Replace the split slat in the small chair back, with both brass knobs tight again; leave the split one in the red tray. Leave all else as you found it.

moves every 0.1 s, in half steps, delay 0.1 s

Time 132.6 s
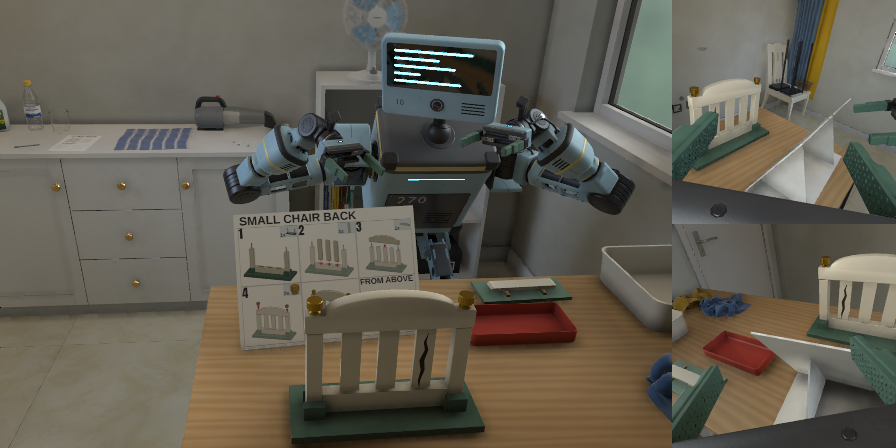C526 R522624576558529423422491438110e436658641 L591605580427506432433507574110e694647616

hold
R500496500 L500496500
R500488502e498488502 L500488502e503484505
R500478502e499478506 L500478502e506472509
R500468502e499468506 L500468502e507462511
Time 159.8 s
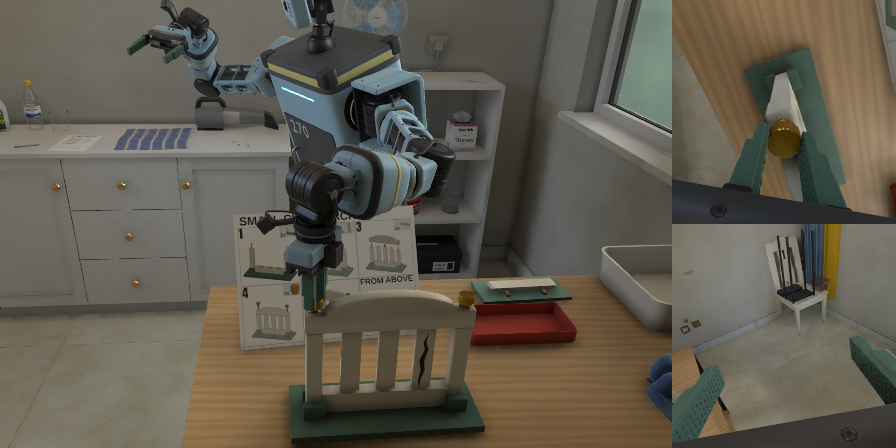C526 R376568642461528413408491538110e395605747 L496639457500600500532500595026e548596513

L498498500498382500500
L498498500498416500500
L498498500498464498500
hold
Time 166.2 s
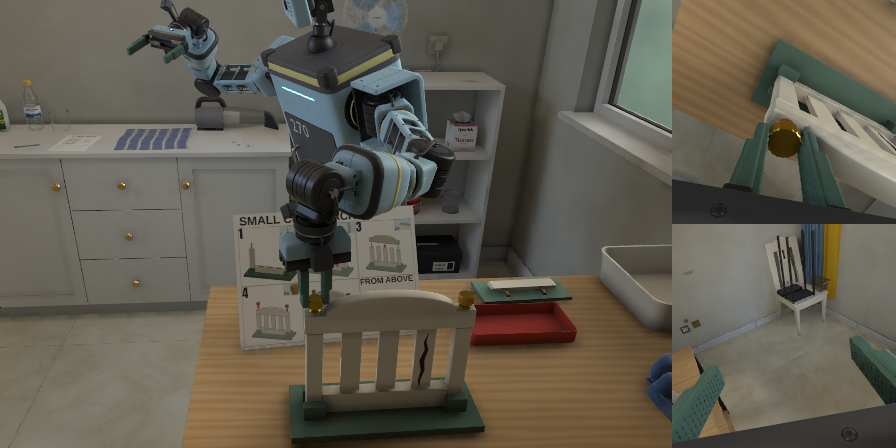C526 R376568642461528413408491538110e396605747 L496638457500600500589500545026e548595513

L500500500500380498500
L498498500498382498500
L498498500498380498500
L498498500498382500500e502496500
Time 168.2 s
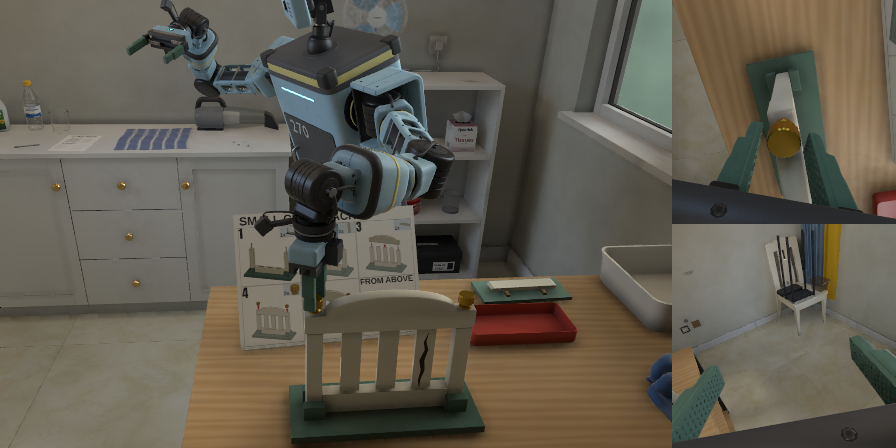C526 R376568642461528413408491538110e396605747 L496638457500600500540500592037e548596513

L500500500502608502500
L500502500502608500500
L500500498500608500500
L500500500500608500500
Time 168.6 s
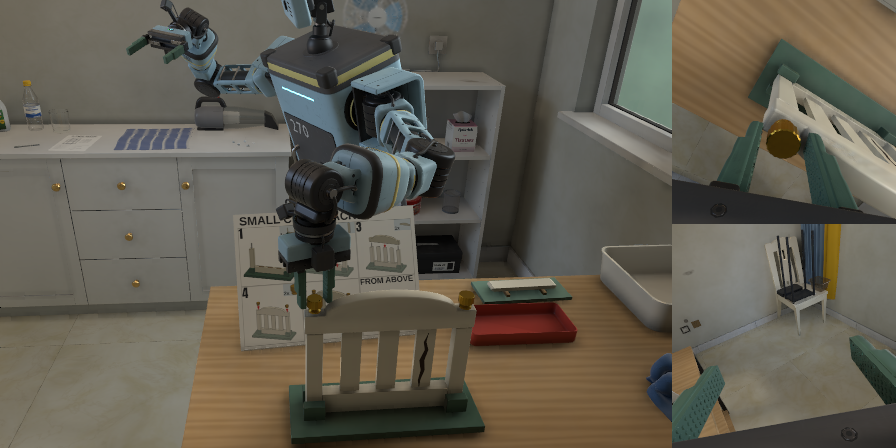C526 R376568642461528413408491538110e396605747 L496638457500600500594500533037e548596513

L500500500502608500500
L500500500502608500500e500494500
L500502500502606500500
L500500500500584500500
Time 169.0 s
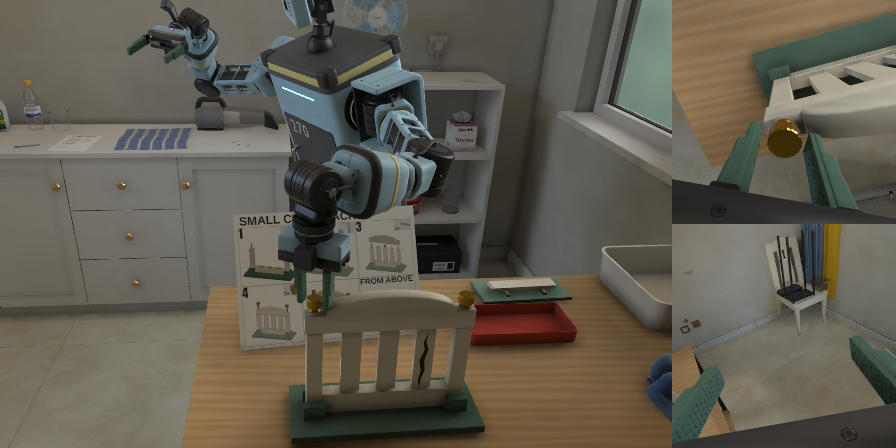C526 R376568642461528413408491538110e396605747 L496638457500600500589500454037e548595513

L500500500502552500479
L500500500500526500500
L500500500
hold
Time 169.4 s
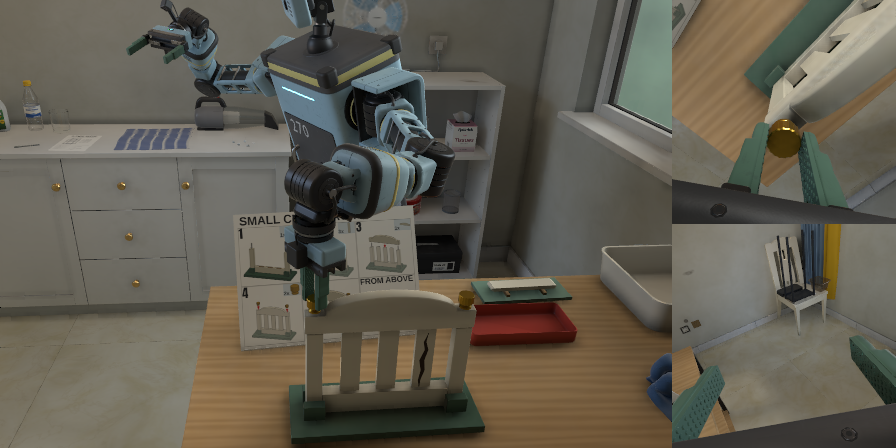C526 R376568642461528413408491538110e396605747 L496638457500600500561500420027e548595513

L500500500500496500500
L500500500500462500500
L500498500500416500500
L500498500498392500500
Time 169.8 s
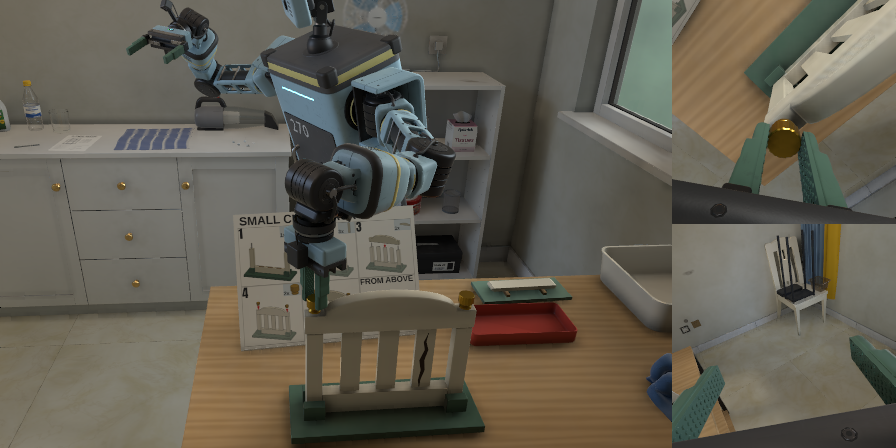C526 R376568642461528413408491538110e396605747 L496638457500600500569500428027e548595513

L500498500498388500500e502496500
L500496500498386500500
L500496500498386498500
L500496500498386498500
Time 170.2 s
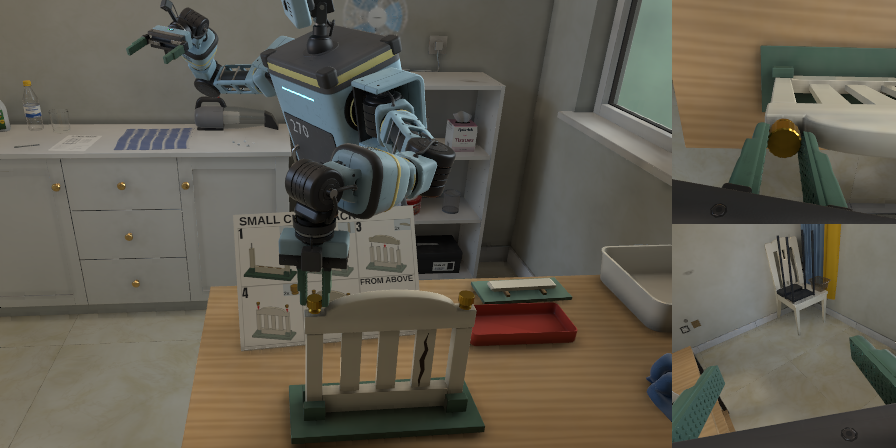C526 R376568642461528413408491538110e396605747 L496638457500600500600500502027e548595513

L500494500498386498500
L500494500498386498500e500496500
L500492500498386500500
L500492500498388500500
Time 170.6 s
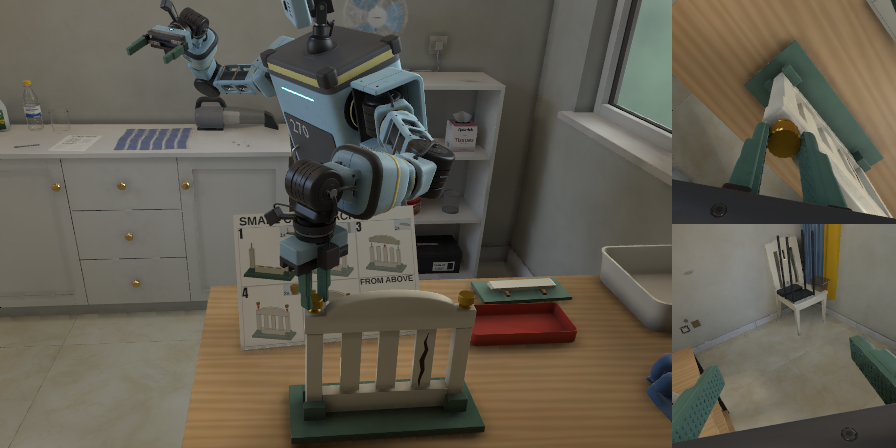C526 R376568642461528413408491538110e396605747 L496638457500600500564500577027e548596513

L500492500498386498500
L500500502500386498500
L498500500500390500500e500500502
L500500500500426500500
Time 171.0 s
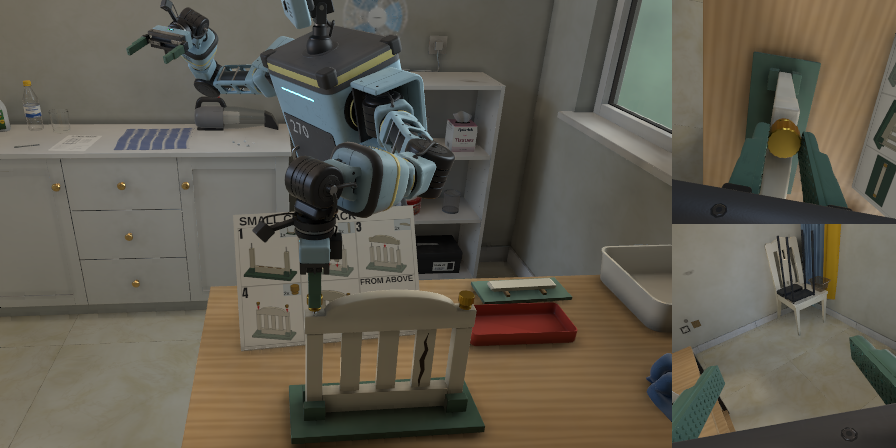C526 R376568642461528413408491538110e395605747 L496637457500600500485500599027e548596513

L500498500500470500500
hold
hold
L504478507500508500500
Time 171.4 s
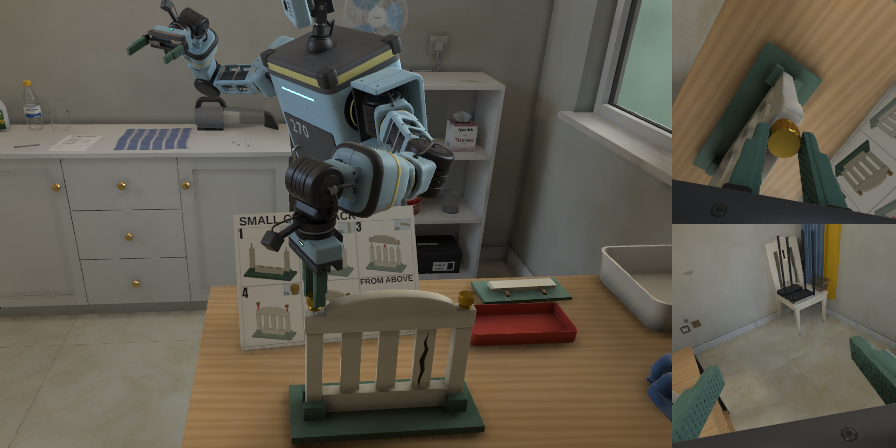C526 R376568642461528413408491538110e396605747 L496637457500600501453499588027e547596513

L511460520500518500500
L534468548500538500500
L556490575500558500500
L572518582502576500500
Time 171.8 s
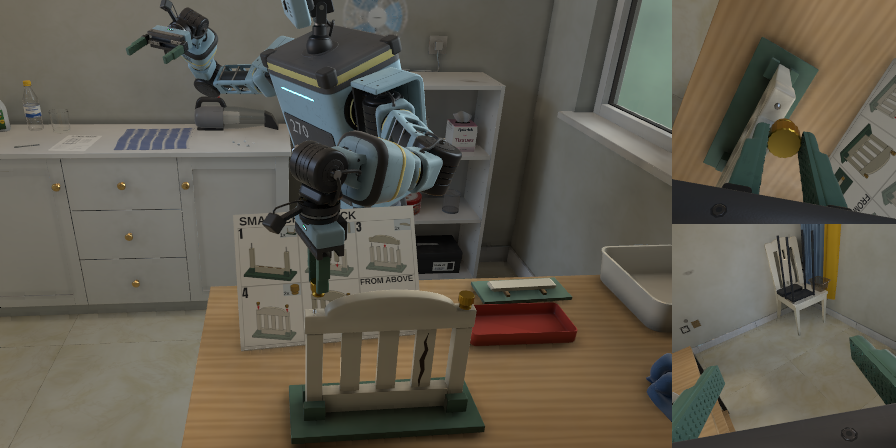C526 R376568642461528413408491538110e396605747 L499631462500600500467500594027e554594514

L581542576504588499500
L583562565504598499500
L582572555504602501500
L583578547504606501500e577472556
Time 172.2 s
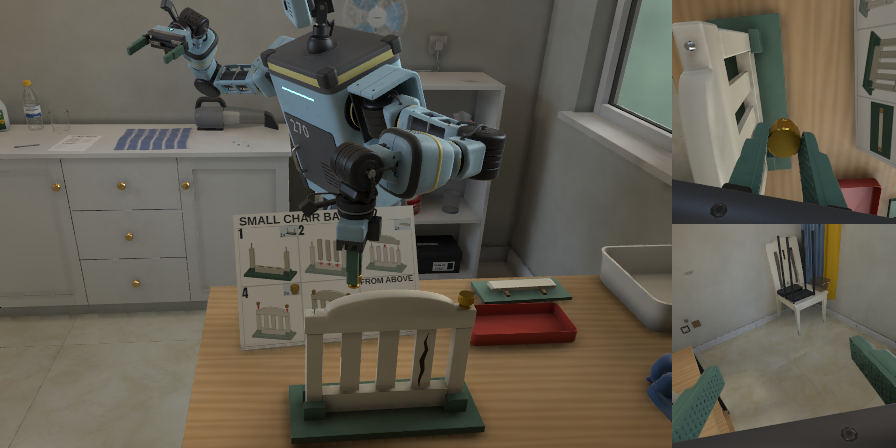C526 R376568642461528412408491538110e396605747 L515639478501600499529500596027e577589524

L581578541502606502500e561476552
L578578537502604502500e550478546
L578580535502606500500e538478539
L578580535500606500500e533482538
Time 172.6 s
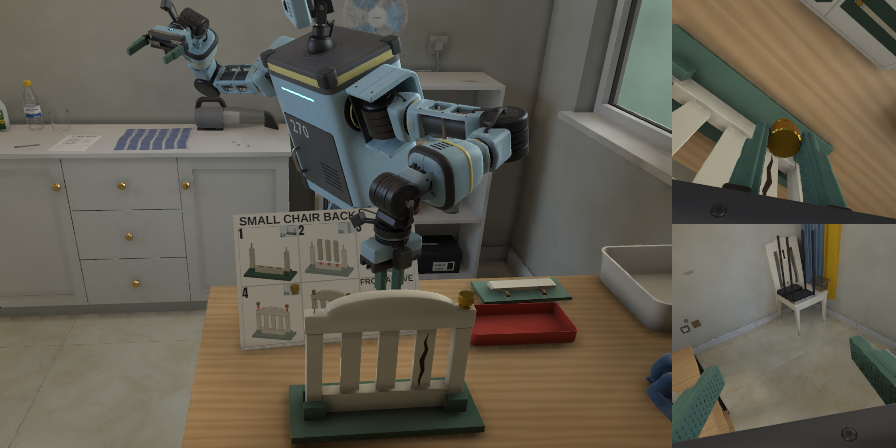C526 R376568642461528413408491538110e396605747 L533656487500600500588500547027e591583535

L580582537502604500500
L580582537502598502500
L578580537500592502500
L574578538500582500500e511500514
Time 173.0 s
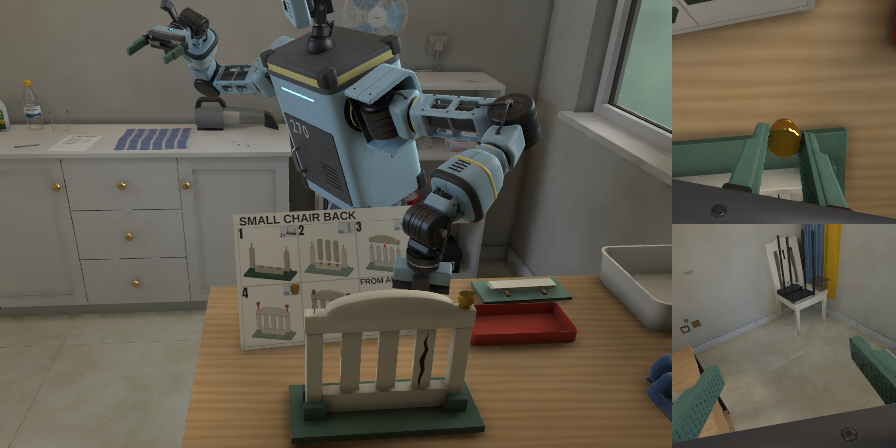C526 R376568642461528413408491538110e395605747 L550675495500600500596500472027e597580542

L568574536500570500500
L547564524500548500500
L526554515500526500500
L508544506500512500500
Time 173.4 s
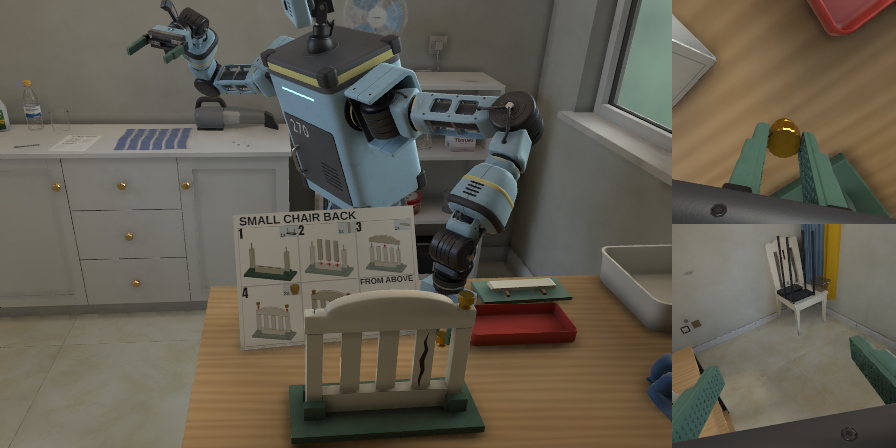C526 R376568642461528413408491538110e396605747 L564691502500600500570500428027e598580543

L500536502
L500520500
L500506500
hold
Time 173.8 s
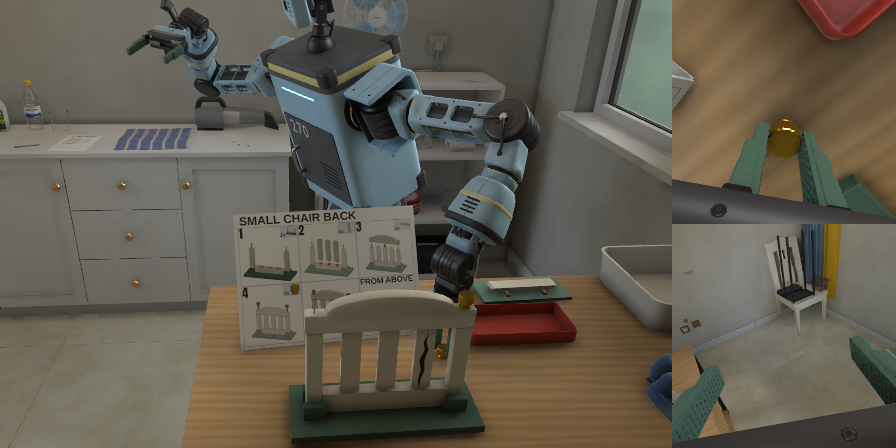C526 R376568642461528413408491538110e396605747 L565699503500600500566500425027e596583540

hold
L500500500500500500518
hold
hold
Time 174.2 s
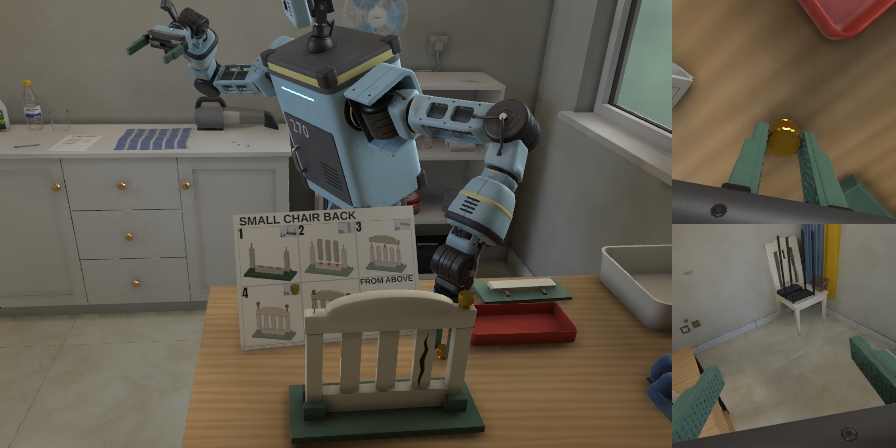C526 R376568642461528413408491538110e396605747 L565699503500600500566500425035e596583540

hold
L500496500500500500505
L500474500
L499448496500508500500
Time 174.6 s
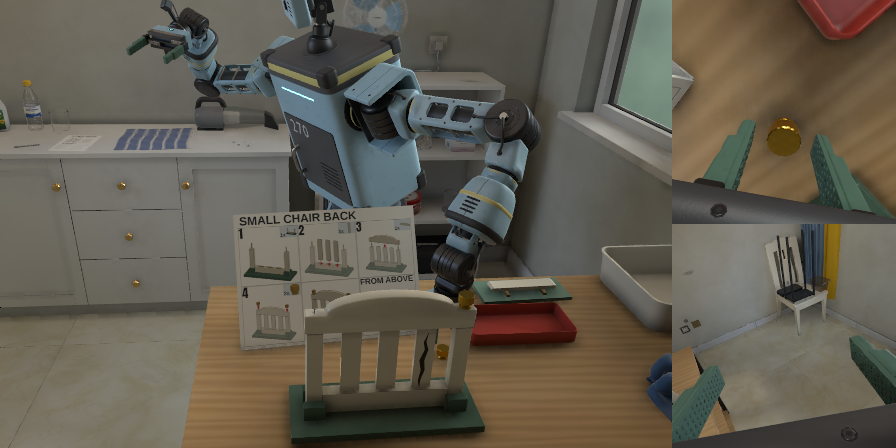C526 R376568642461528413408491538110e396605747 L565698503500600500566500425050e596582540

L499422486502536500500e525478535
L498408474502566500500e525480537
L496406466500586500500e519482530
L495408462500596500500e511486520
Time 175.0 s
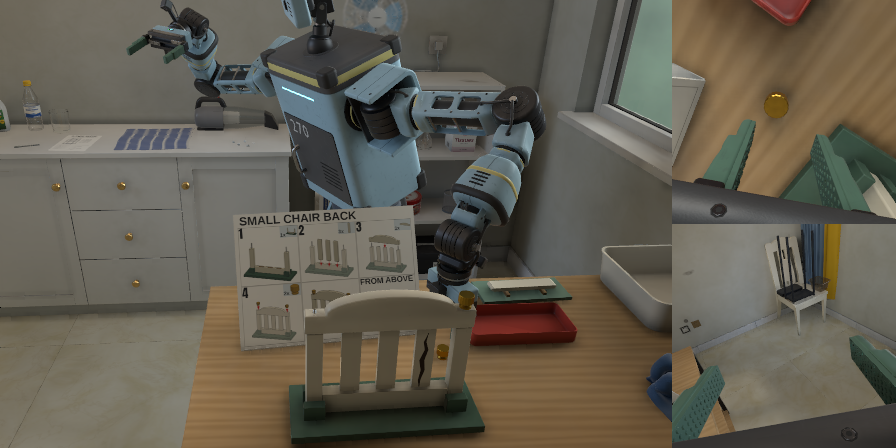C526 R376568642461528413408491538110e396605747 L565680499500600500537500407050e600578547

L495410460502600500500e507492515
L495414462502602500500e504496509
L497414462502604502500e503498503
L496414458502608502500e499502496
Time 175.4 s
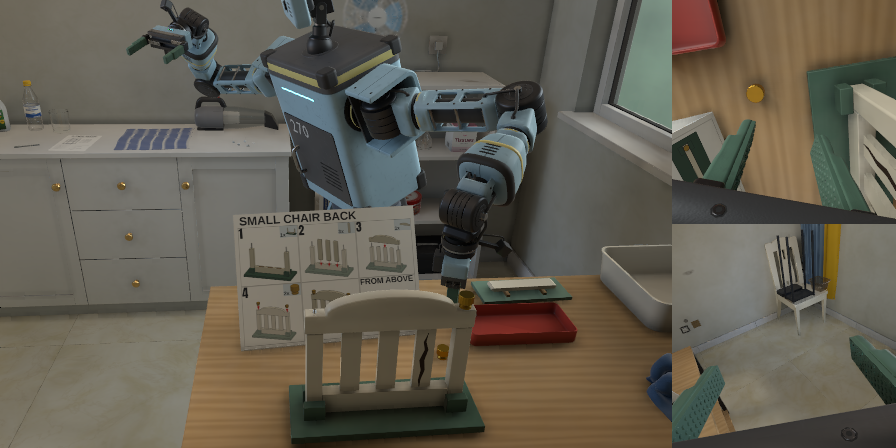C526 R376568642461528413408491538110e396605747 L564661491500600500463500407050e602575551

L496416454500606500500e493506487
L495416452500606500500e487508480
L495416442502602500500e481514470
L496420427502598500500
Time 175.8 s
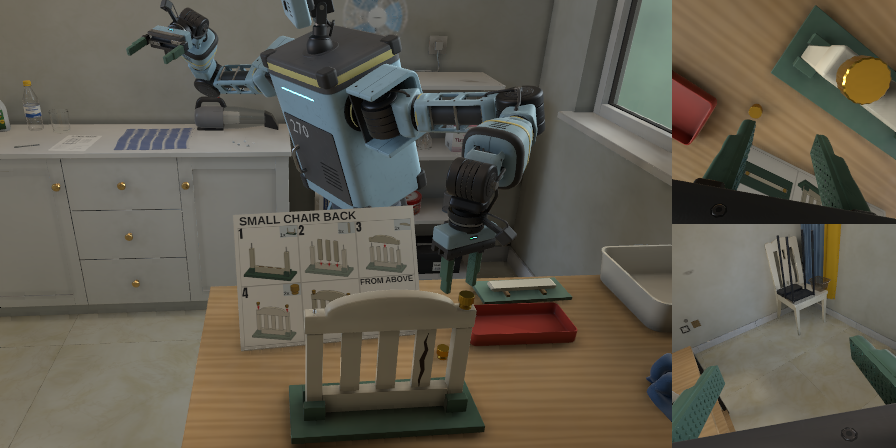C526 R376568642461528413408491538110e396605747 L563642481500600500408500461050e601576549

L499442424500582500500
L499472433500558500500
L500490455500532500500
L499498480500512500500
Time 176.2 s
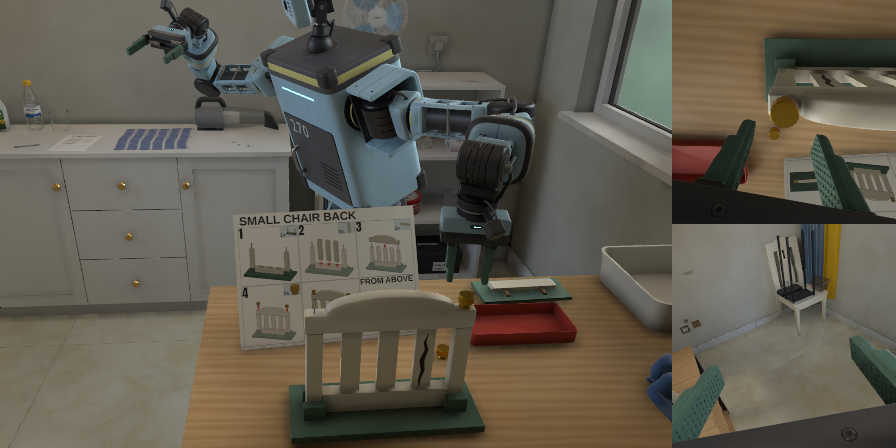C526 R376568642461528413408491538110e396605747 L563631466500600500401500514050e594580538

hold
hold
L500504500500500498490
L502518498
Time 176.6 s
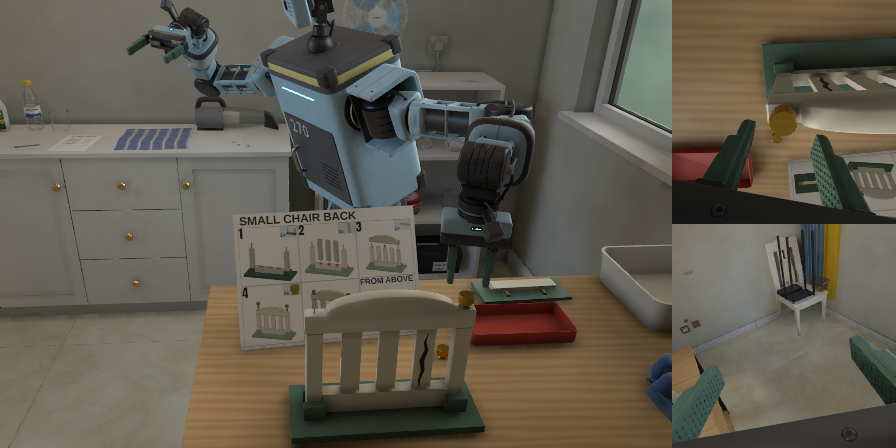C526 R376568642461528413408491538110e396605747 L563631465500600500401500516050e592581536

L503532495
L502534498
L500530500
L500520500498500500500
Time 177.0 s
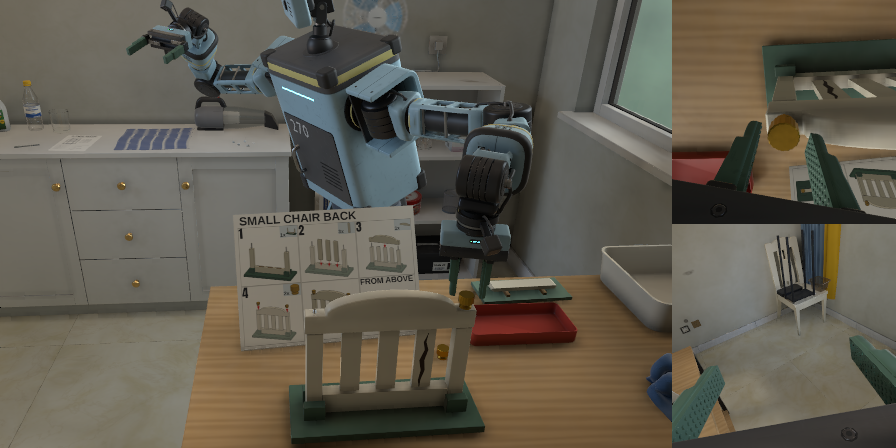C526 R376568642461528413408491538110e396605747 L563637464500600500401500516040e591581536

L500512500498500500476
hold
hold
hold
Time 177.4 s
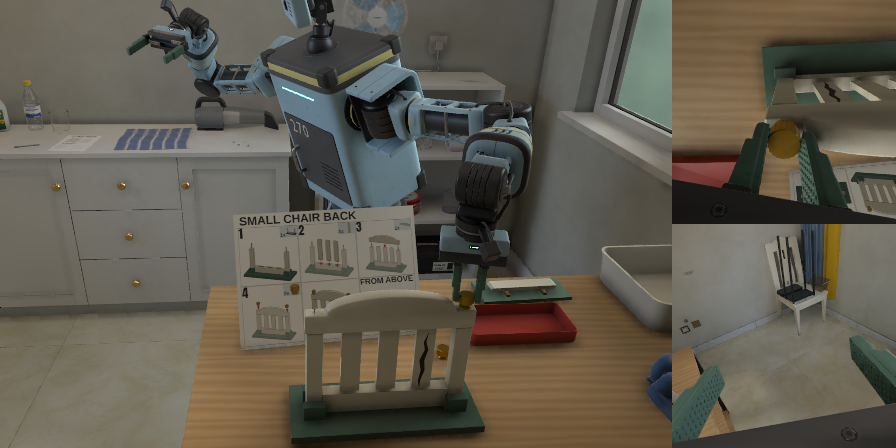C526 R376568642461528413408491538110e396605747 L563640464500600499401500516027e592581536

L500500500500492500500
L500500500500450500500
L500500500500408500500
L500500500500386500500
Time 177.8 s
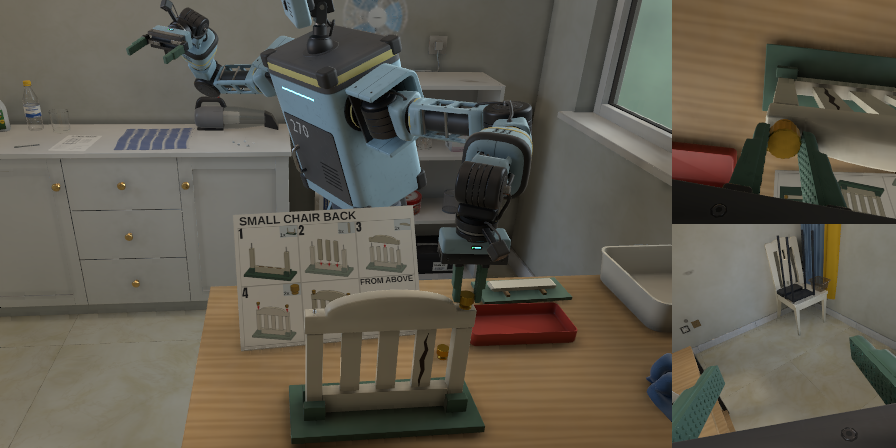C526 R376568642461528413408491538110e396605747 L563640464500600500400500491026e592581536

L500500500498384498500
L500500500498382498500e500502498
L500500500500382498500
L500500500500384498500
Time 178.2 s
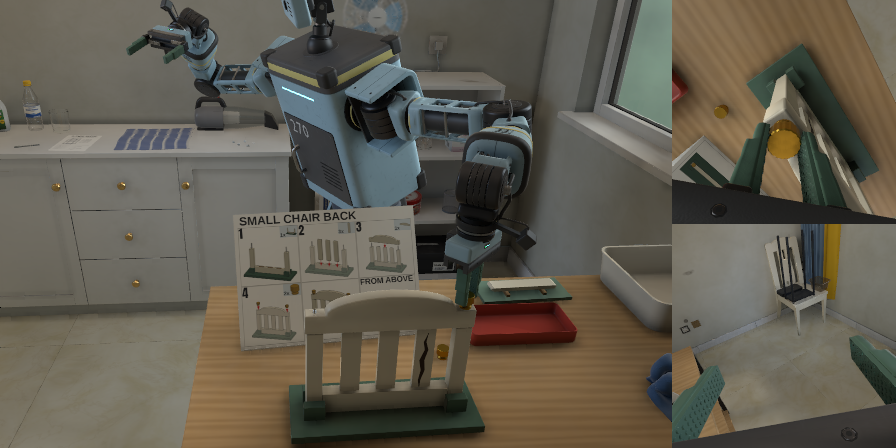C526 R376568642461528413408491538110e396605747 L563639464500600500443500418026e592581536

L500500500498382498500
L500500500498382498500
L500500500500382498500
L500500500500382498500e500502500
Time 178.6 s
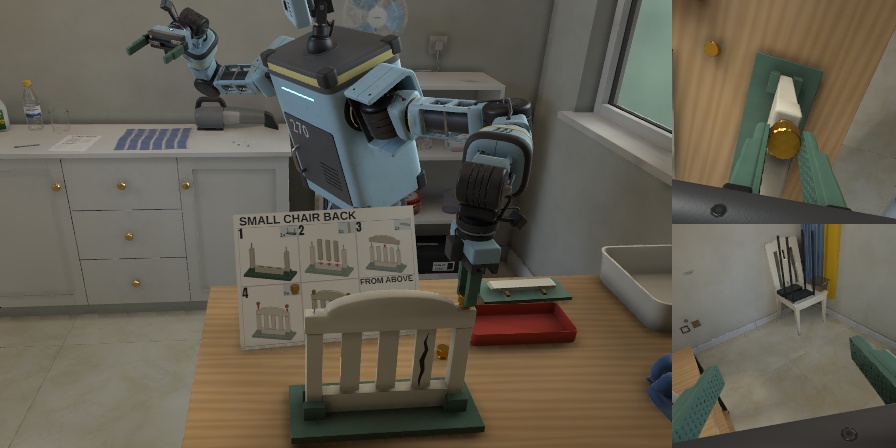C526 R376568642461528413408491538110e396605747 L563639464500600500527501404026e591580536

L500500500498384498500
L500500500498384498500
L500500500498382498500
L500500500498382498500
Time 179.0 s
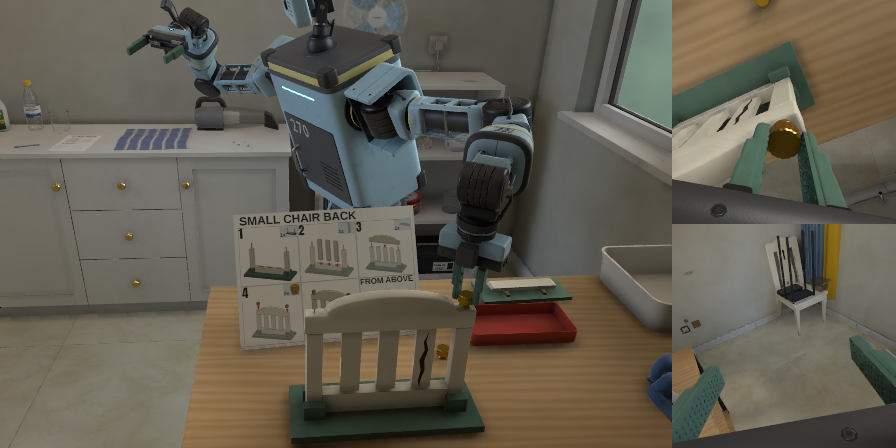C526 R376568642461528413408491538110e396605747 L563639464499600501591501459026e591579536

L500500500500382498500
L500500500500382498500e500500500
L500500500499382496500
L500500500499382496500
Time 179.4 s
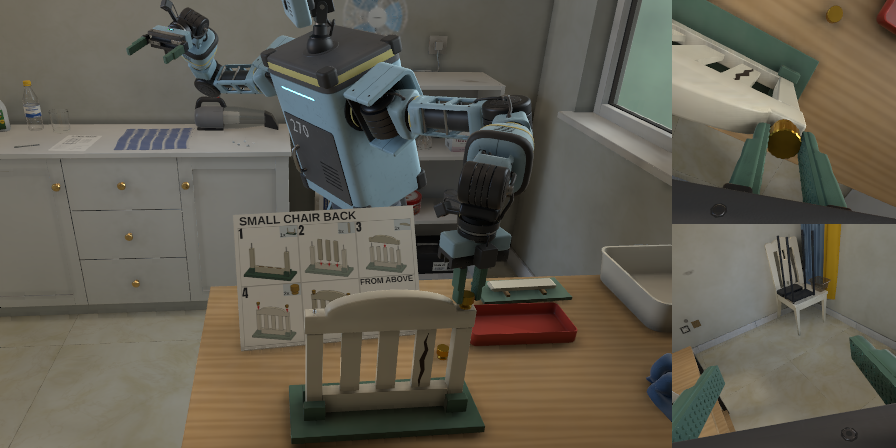C526 R376568642461528413408491538110e396605747 L563639464499600500589501545026e591578536

L500500500500384498500
L500500500500382498500
L500500500500382498500
L500500500500382498500e500500502
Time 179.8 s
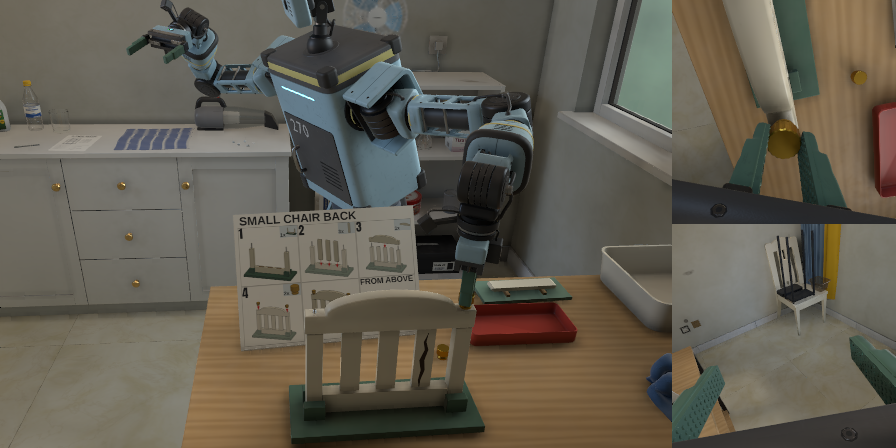C526 R376568642461528413408491538110e396605747 L563639464499600500522500597026e591577536

L500500500500382498500
L500500500499384496500
L500500500499392496500
L500500500500432498500
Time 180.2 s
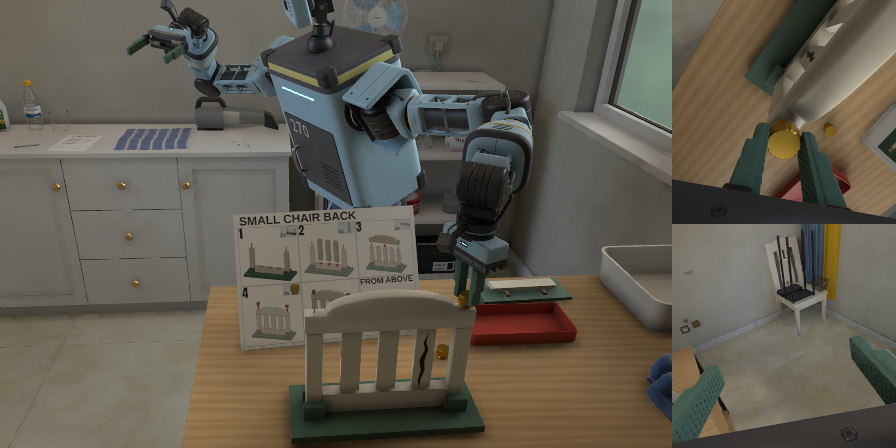C526 R376568642461528413408491538110e396605747 L563639464500600500440500580026e591576536

L500500500498474498500
hold
hold
L500500500500500500511
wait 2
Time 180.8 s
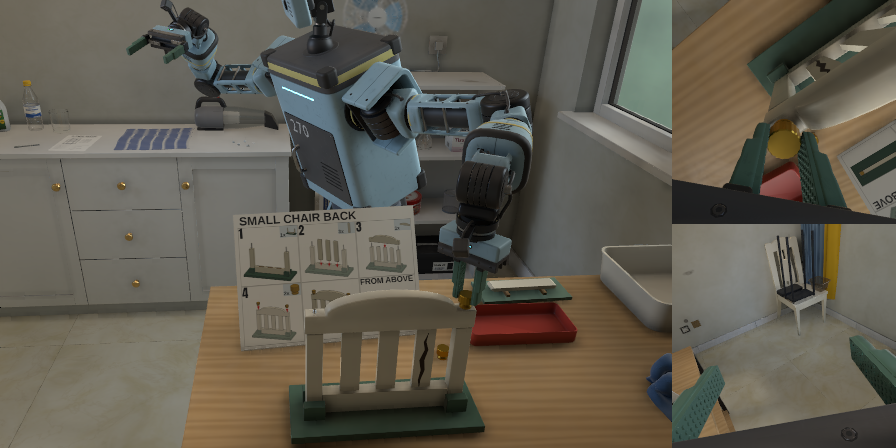C526 R376568642461528413408491538110e396605747 L563639464500600500425500566026e591576536

hold
hold
hold
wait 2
L500500500500508500500
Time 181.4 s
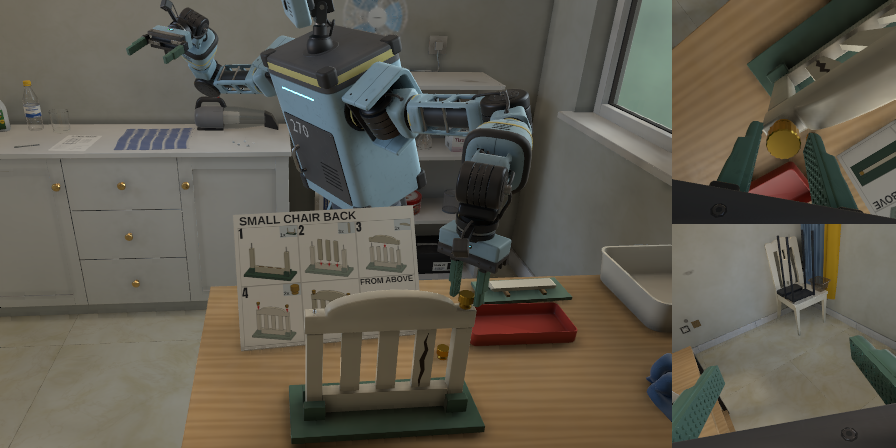C526 R376568642461528413408491538110e396605747 L563639464500600500425500566037e591576536

L500500500500548500500
L500500500500592500500
L500500500500612500500
L500500500502616500500
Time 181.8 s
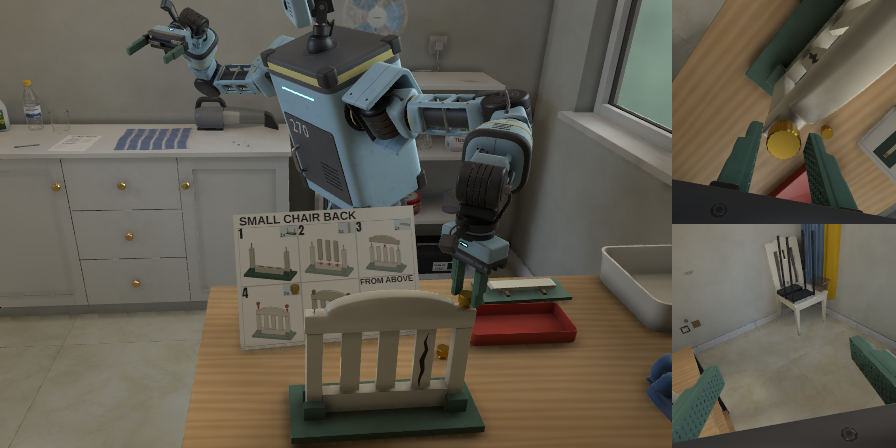C526 R376568642461528413408491538110e396605747 L563639464500600500452500588037e591576536

L500500500502616502500e502512500
L500500500502616502500
L500500500502616502500
L500500500500616500500
